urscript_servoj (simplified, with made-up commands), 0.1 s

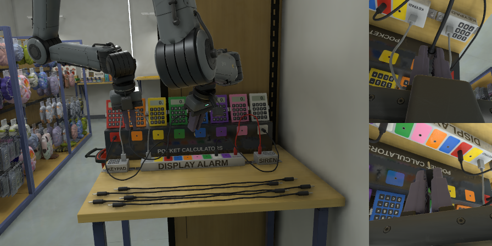R joints 0 11 -27 95 -56 -51 -4, 352 8 953, 13 50 -86, -99 3 -13, 10. L joints -3 37 -62 122 -33 -93 -20, 190 138 964, 21 20 -96, -86 50 -8, 10. Torso joints 668. Base. Camera -306 -734 1185, 62 75 -22, 76 -65 -4
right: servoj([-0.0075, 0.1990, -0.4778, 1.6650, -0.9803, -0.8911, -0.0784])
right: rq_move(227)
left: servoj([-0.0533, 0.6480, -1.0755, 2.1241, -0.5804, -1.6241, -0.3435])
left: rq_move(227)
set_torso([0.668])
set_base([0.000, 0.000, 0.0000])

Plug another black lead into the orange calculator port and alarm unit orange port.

right: servoj([-0.0110, 0.1495, -0.4739, 1.5495, -0.8850, -0.7572, -0.1259])
right: rq_move(254)
left: servoj([0.0928, 0.7003, -1.1930, 2.0627, -0.6474, -1.6022, -0.3048])
left: rq_move(255)
set_base([0.000, 0.000, -0.0001])
